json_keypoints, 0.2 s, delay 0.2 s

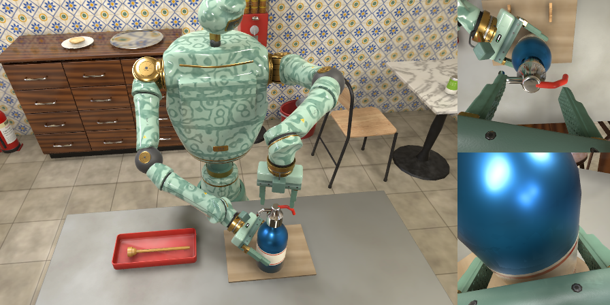R 567 129 79, 52 77 -38, 83 -56 0, 91. L 563 128 296, 0 1 -100, 27 96 1, 68. Base. Camera 1180 -52 991, -77 6 -64, 9 100 -1
{"right": {"points": [504.4, 37.5, 123.9, 521.0, 160.8, 78.8, 613.0, 98.0, 78.6]}, "left": {"points": [562.9, 126.3, 415.9, 574.9, 170.5, 296.5, 551.4, 85.5, 295.2]}, "base": [0.0, 0.0, 0.000]}

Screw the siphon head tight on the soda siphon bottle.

{"right": {"points": [504.5, 37.6, 123.2, 525.5, 157.9, 78.2, 609.0, 101.0, 78.3]}, "left": {"points": [562.5, 127.0, 416.2, 536.2, 162.8, 296.3, 590.4, 93.3, 296.1]}, "base": [0.1, 0.0, 0.000]}
